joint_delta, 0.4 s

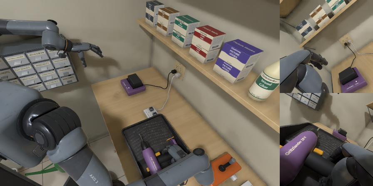R joints -22 38 43 82 97 -98 -80, 259 -553 929, 6 33 -94, 71 64 27, 13, tips 17 30 123, 25 61 124, 6 58 123, -14 58 121. L joints 94 69 -80 115 -113 38 -133, 534 -21 1243, 27 -21 -94, -74 58 -34, 94, tips 17 9 123, 29 -101 125, 6 -102 125, -18 -102 121. Torso joints 801. Camera -74 -513 1712, 67 22 -71, 32 -95 1

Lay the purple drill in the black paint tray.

R499501501503500500503506t500498500i500504500m500505500r500505500 Lt500500500i499500500m500500500r500500500
